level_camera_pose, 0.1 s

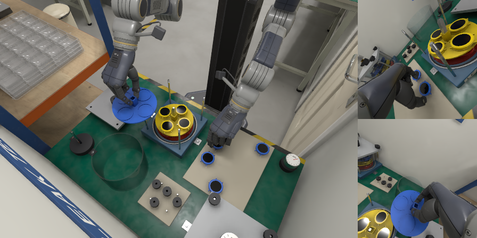R -140 481 382, 16 98 -11, -57 0 -82, 5, tips 15 32 124, 16 58 125, 7 45 63, -10 43 56, -22 41 51. L 122 639 337, 5 100 -5, 72 0 69, 35, tips 15 -12 125, 15 -82 125, 6 -43 74, -10 -41 66, -21 -40 59. Base. Camera 691, -1 84 54, 100 2 0
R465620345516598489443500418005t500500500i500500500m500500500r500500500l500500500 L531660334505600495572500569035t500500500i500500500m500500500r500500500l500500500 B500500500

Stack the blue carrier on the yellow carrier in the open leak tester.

R478620348516598489443500418000t502519494i503481492l501499500 L531660334505600495572500569036r500500499l499500500
